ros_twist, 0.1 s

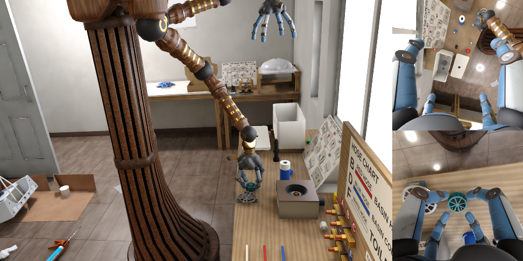R 482 -173 38, 0 -1 -100, 91 43 0, 66, tips 0 -43 179, 43 0 179, 0 43 179, -43 0 179. L 674 58 755, 2 -2 -100, -65 -76 0, 195, tips 0 110 179, 110 0 179, 0 -110 179, -110 0 179. Base. Camera 201 -1575 952, 2 92 -38, 99 -6 -10

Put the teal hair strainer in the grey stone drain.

right_twist: {linear: {x: -0.006, y: 0.000, z: -0.022}, angular: {x: 0.00, y: 0.00, z: 0.00}}
right_gripper: {position: 0.066}
right_thumb: {thumb_x: 0.000, thumb_y: 0.000, thumb_z: 0.000}
right_index: {index_x: 0.000, index_y: 0.000, index_z: 0.000}
right_middle: {middle_x: 0.000, middle_y: 0.000, middle_z: 0.000}
right_ring: {ring_x: 0.000, ring_y: 0.000, ring_z: 0.000}
left_twist: {linear: {x: 0.000, y: 0.000, z: 0.000}, angular: {x: 0.00, y: 0.00, z: 0.00}}
left_gripper: {position: 0.195}
left_thumb: {thumb_x: 0.000, thumb_y: 0.000, thumb_z: 0.000}
left_index: {index_x: 0.000, index_y: 0.000, index_z: 0.000}
left_middle: {middle_x: 0.000, middle_y: 0.000, middle_z: 0.000}
left_ring: {ring_x: 0.000, ring_y: 0.000, ring_z: 0.000}
cmd_vel: {linear: {x: 0.000, y: 0.000}, angular: {z: 0.00}}
